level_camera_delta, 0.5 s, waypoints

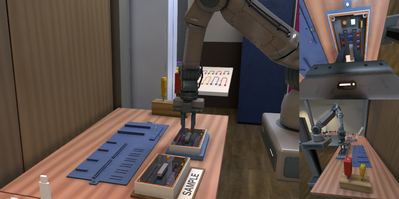R 146 403 1163, 0 100 0, 96 0 -29, 24. Base. Camera 470, 0 24 97, 100 0 0

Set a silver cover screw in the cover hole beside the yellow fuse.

R447494591500500500491 B500500500
